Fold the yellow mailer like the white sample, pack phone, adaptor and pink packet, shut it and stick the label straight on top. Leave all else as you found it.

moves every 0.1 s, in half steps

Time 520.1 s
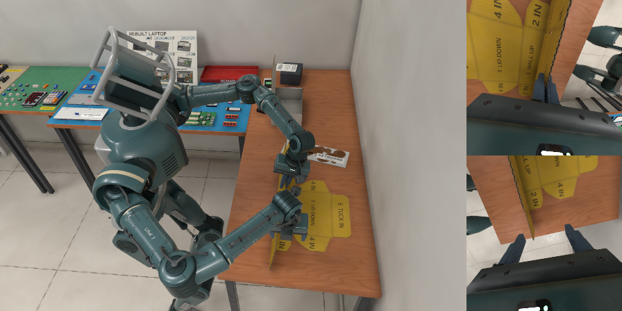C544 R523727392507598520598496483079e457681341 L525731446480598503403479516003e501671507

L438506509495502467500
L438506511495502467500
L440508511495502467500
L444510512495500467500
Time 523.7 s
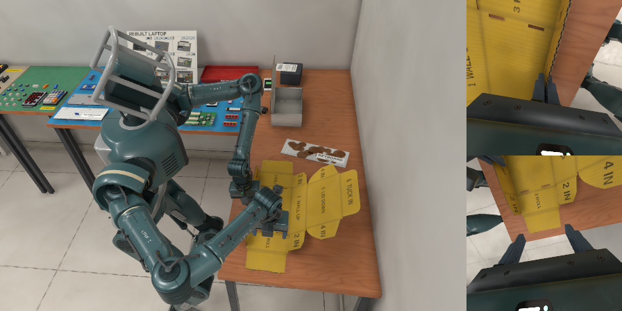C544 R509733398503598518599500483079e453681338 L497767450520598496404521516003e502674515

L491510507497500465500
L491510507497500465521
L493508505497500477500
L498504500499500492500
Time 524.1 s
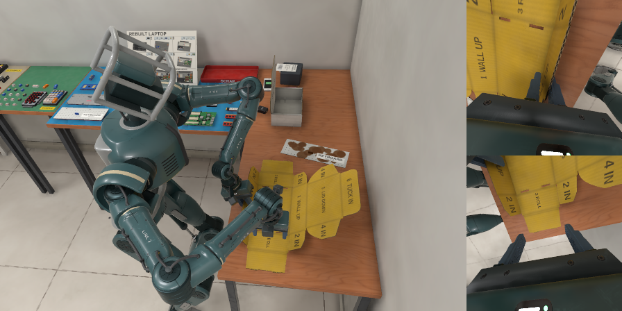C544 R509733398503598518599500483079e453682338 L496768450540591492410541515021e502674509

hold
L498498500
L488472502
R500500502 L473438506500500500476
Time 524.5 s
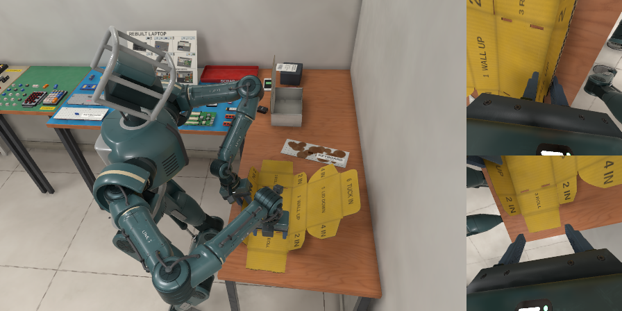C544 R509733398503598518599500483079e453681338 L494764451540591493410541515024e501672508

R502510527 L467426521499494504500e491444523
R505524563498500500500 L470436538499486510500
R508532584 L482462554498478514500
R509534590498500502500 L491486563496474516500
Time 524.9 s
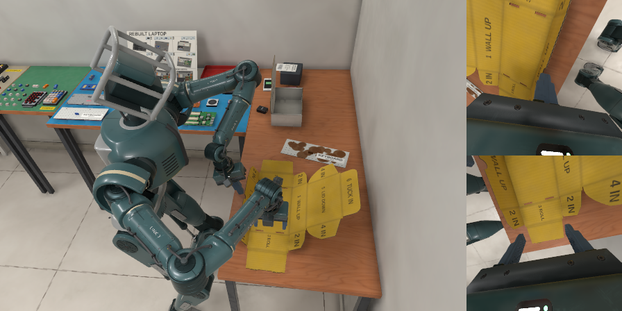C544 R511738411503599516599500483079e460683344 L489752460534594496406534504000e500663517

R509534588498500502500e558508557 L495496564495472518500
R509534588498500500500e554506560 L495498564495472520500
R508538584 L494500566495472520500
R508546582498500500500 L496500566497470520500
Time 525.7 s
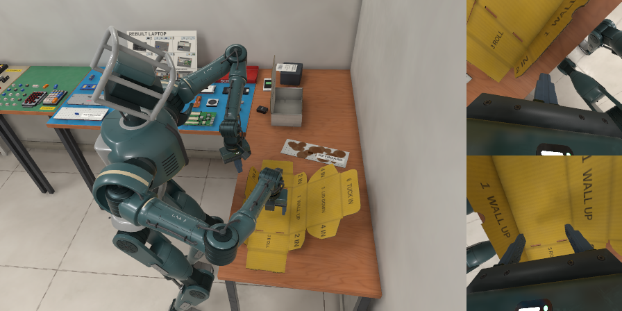C544 R514762439502599514599500483079e477693367 L487755489510599497406509466000e489666556

R502566512 L508536556e464556568
R501528504 L504518525502498500500e484528530
R500502498
hold
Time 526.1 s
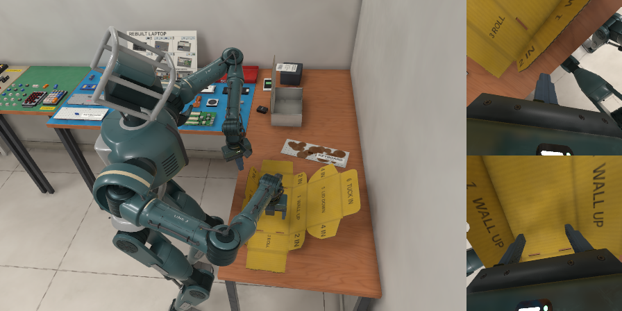C544 R514768440502599514599500483079e477698369 L488759495510599498407509465000e484674564

hold
hold
L500498500
R500500500 L498498500
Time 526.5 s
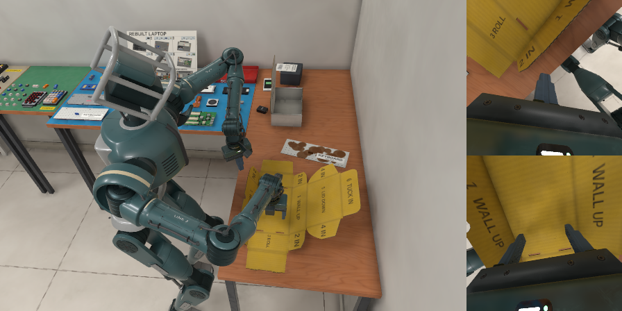C544 R514768440502599514599500483079e477698369 L488759495510599498407509465000e484674564

L498498500
hold
hold
R499526504 L506540501e506532499
R499546506 L514572502498500500500e506560499
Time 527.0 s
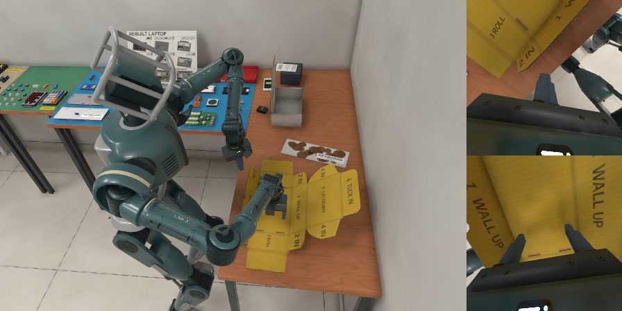C544 R514770440502599514599500483079e477699370 L489761495510599498407509465000e485676564

R497538504 L538548516e492536511
L565498526e480494523
L577478511e493480507
L579482487e515486482
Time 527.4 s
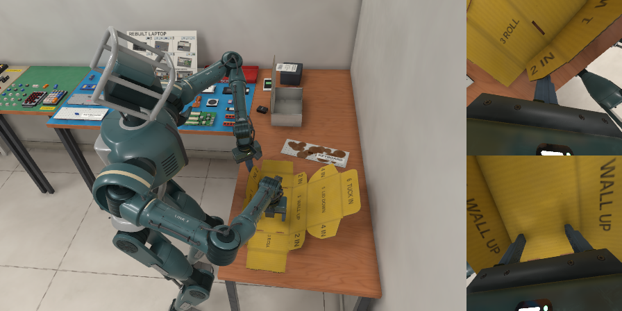C544 R514773441503599514599500483079e477700370 L500765498510599498407509465000e483679566

L570486466e532488458
L553488453
L530490448
L514492447
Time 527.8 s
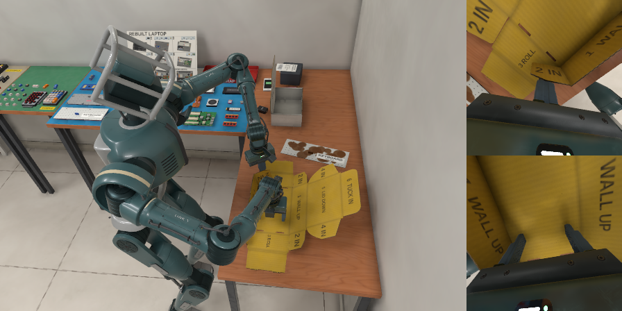C544 R514773441503599514599500483079e477700370 L511763490510599498407509465000e490677557

L500496447
L487500450
L478506454500500500500
L475510462
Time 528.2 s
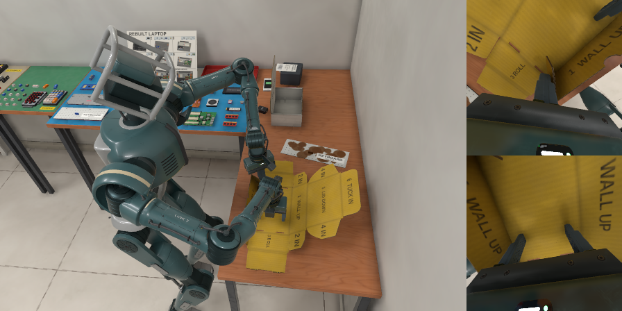C544 R514773441503599514599500483079e477700370 L509762479510599498407509465000e495678548

L474514472
L475516478
L478518483
L482516485e507506479
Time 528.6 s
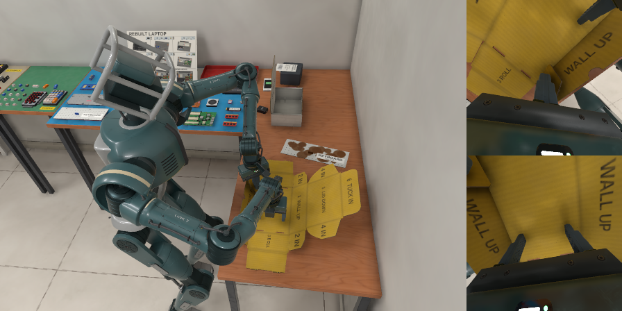C544 R514773441503599514599500483079e477700370 L504765474511599498407509465000e497680543

L489510492e504502486
L500498498e500496498
L520464499e497474510
L536428499e492458515
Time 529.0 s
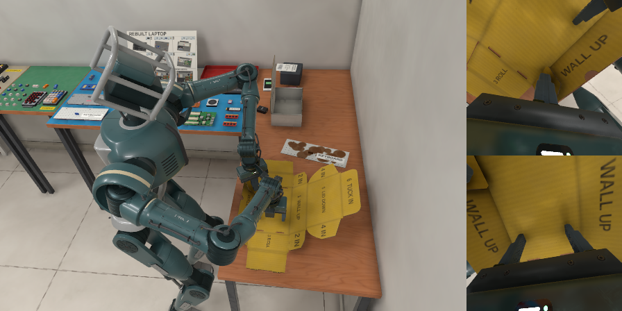C544 R514773441503599514599500483079e477700370 L503764472510599498407509465000e498678542

L545414509e485452520
L548422517e482460526
L566448530
L583480540
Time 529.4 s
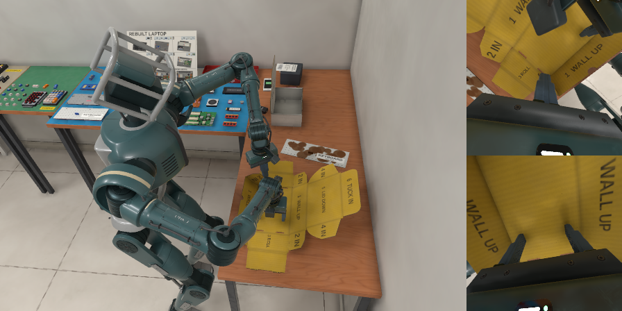C544 R514773441503599514599500483079e477700370 L514748476510599498407509465000e494670547

L592498548500500498500
L592502548
L592502546
L592504546e502506498
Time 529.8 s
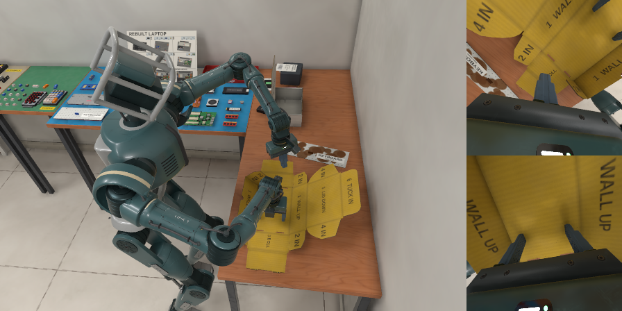C544 R514773441503599514599500483079e477700370 L534747486511599498407509465000e493673551

L592516538
L589532525500500498500
L575556509
L561574497
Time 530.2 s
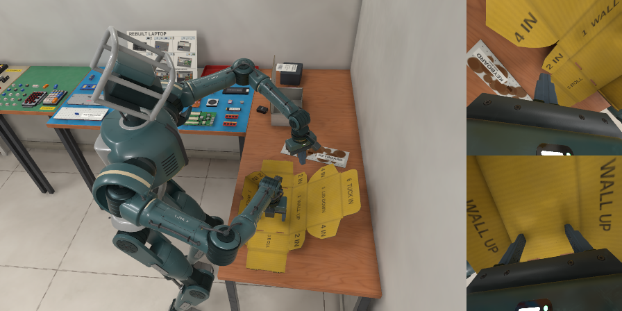C544 R514773441503599514599500483079e477700370 L552754493511599498407509465000e496678545

L538580491
L518572490e513536468
L497546490
L482516487
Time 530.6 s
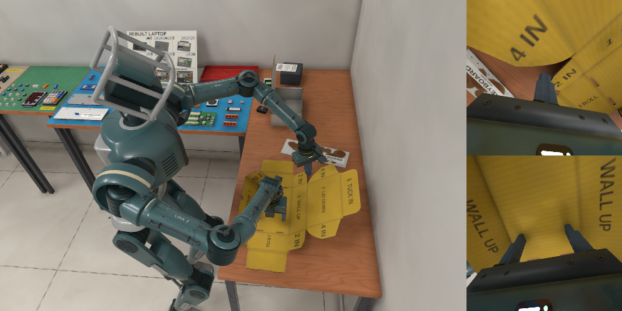C544 R514773441503599514599500483079e477700370 L556767491511599499407510465000e499686539

L475494490
L471488492
L461480488
L451474487
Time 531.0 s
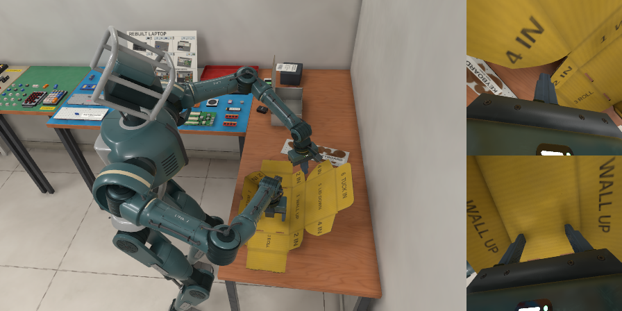C544 R514773441503599514599500483079e477700370 L552764491513599499407512465000e497683543

L439480491
L432494496
L432502478e494488511
L444498452e506488485
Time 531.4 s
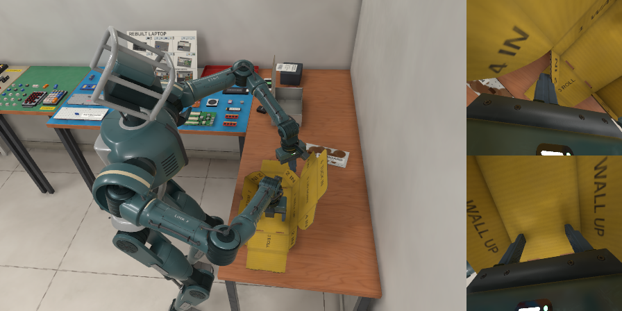C544 R514773441503599514599500483079e477700370 L539760489512599498407511465000e495679548

L467498435e515494464
L489504436e519500452
L504512442
L509520449
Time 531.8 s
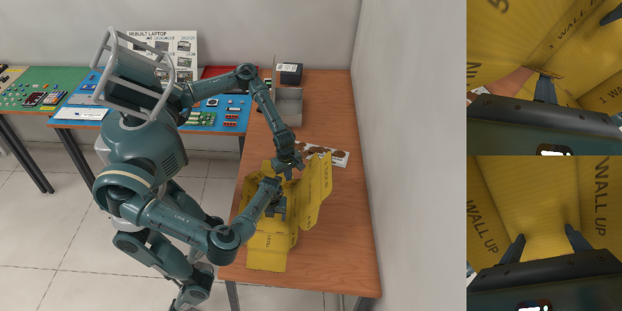C544 R514773441503599514599500483079e477700370 L536761476512599498407510465000e499679539

L512526459
L509530469
L502532474
L499530480
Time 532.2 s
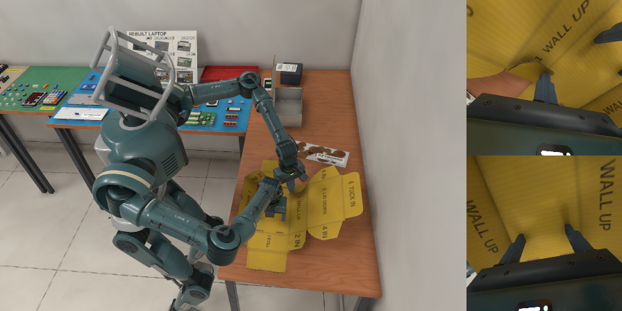C544 R514773441503599514599500483079e477700370 L537766468512599498407510465000e501683531

L497520490
L496502497
L475466504
R498510502 L454432510500500502540e491452533
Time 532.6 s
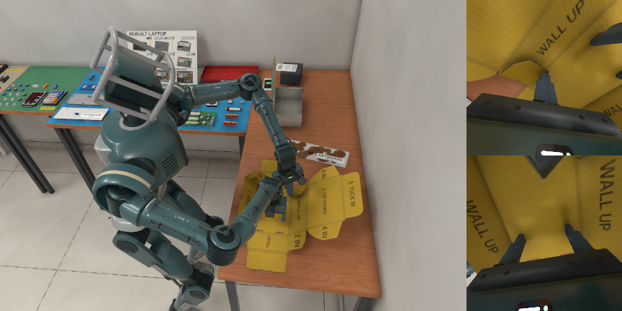C544 R514773441503599514599500483079e477700370 L534766467512599498407510465000e501683532

R498476500 L450412511500502502540e486438538
R498436498 L458410508500506502540
R501406494 L467438501497518504540
R493404491500502500460e499444482 L474476496495530505540
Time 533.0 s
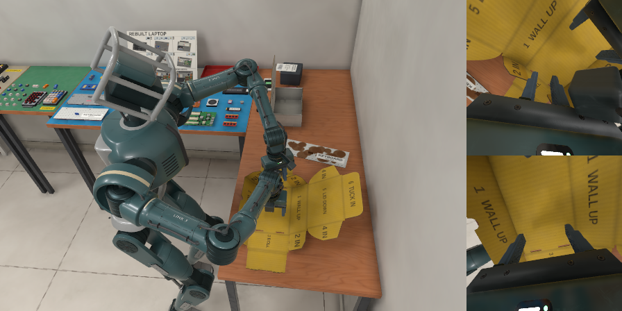C544 R514761440502599514599500483079e477695368 L525749468510599496405509471031e498673539

R472426484496510499460e490450470 L480500495493536507540
R447450474494520497460 L483504493493538507540
R428480465494528497460 L483506493493536505500
R421500462494532499460 L481510493493536505500
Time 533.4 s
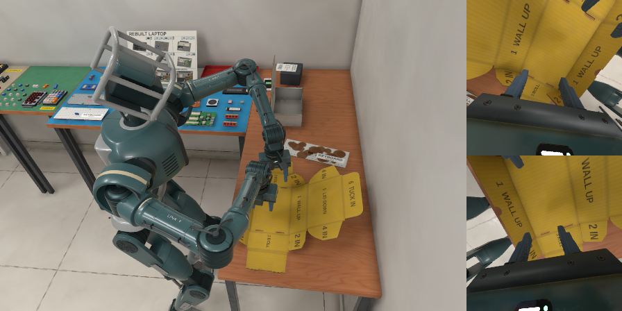C544 R503749435506599511595498470048e474687360 L521749467504599489400503497067e497675541

R417510462492534499460 L483528493495532505500
R417510462492534497461 L487548492495528505500
R417510462492532497500 L491576491497516504500e509540483
R421516462492532499500 L497590492e509540479
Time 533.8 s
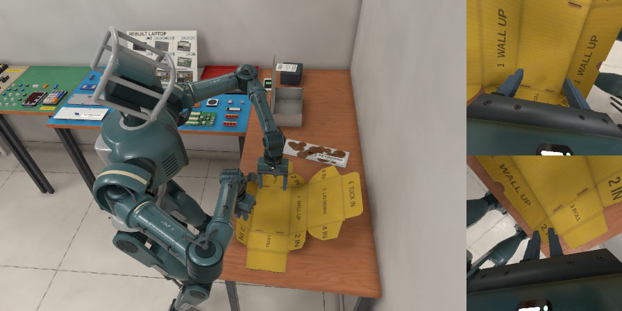C544 R485751427510599504585493448012e468687352 L518759465498599486401500517080e498681540

R434534470494526499500 L499562496
R453550479496518499500 L498522500
R475536488498510500500 L500500500
R492514497
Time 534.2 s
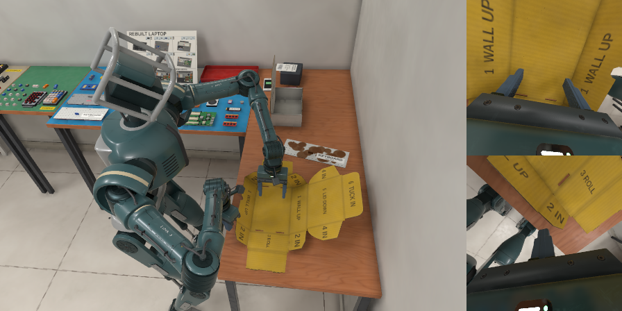C544 R475759422511599499577491436000e465692349 L518767465498599486401500517080e499685539

hold
hold
hold
R499544508e508518513 L504530501
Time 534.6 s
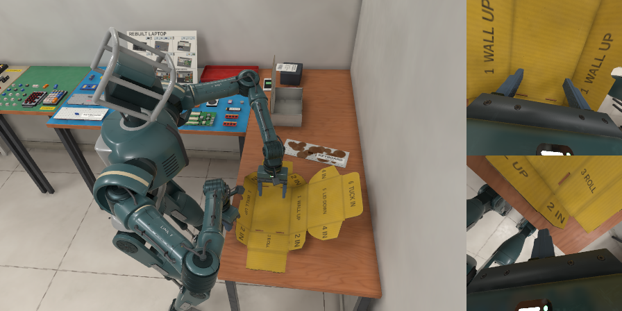C544 R475760422511599499577491436000e465692349 L518768465498599486401500517080e499685539

R503578508 L508556503
R522548475 L504546503
R547494442
R572472450500500500500
